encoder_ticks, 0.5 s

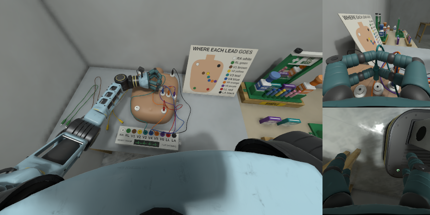R joints -43 7 0 59 -163 19 75, -52 -291 510, -5 0 -100, -5 100 0, 112, tips 19 -66 131, 19 66 131, -19 66 131, -19 -66 131. L joints 39 6 -39 53 119 -64 -8, 531 -92 975, -1 -100 -4, -100 1 -2, 0, tips 19 5 108, 19 -6 108, -19 -11 107, -19 11 107. Torso joints 758. Base. Head -9 62. Camera 115 -11 1439, 46 -8 -88, -16 -99 0
1556,2124,2051,2714,188,2260,2905,112,19,-66,131,19,66,131,-19,66,131,-19,-66,131,2488,2119,1601,2651,3398,1319,1958,0,19,5,108,19,-6,108,-19,-11,107,-19,11,107,758,0,0,2048,1941,2753

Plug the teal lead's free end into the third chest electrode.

1557,2124,2051,2714,188,2259,2905,112,19,-66,131,19,66,131,-19,66,131,-19,-66,131,2482,2121,1604,2654,3400,1318,1954,0,19,-4,100,19,8,97,-19,3,96,-19,-3,96,758,0,0,2048,1942,2753
